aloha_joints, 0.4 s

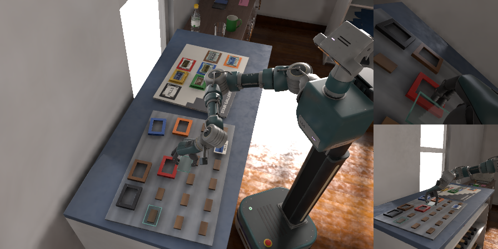R joints 67 37 -77 109 35 -102 97, 553 -112 74, 1 -2 -100, 84 -55 2, 49, tips 15 14 124, 24 78 125, 6 78 125, -10 43 56, -22 42 51. Torso joints 714. Base. Camera 792 577 1144, -22 -62 -75, -95 32 1
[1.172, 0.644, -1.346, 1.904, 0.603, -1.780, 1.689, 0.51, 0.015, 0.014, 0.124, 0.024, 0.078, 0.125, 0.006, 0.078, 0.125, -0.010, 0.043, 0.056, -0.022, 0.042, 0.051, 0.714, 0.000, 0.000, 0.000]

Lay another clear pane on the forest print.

[1.129, 0.952, -1.318, 2.062, 0.647, -1.670, 1.621, 0.36, 0.016, 0.028, 0.122, 0.023, 0.072, 0.124, 0.006, 0.071, 0.123, -0.010, 0.043, 0.056, -0.021, 0.041, 0.052, 0.714, 0.000, 0.000, 0.000]
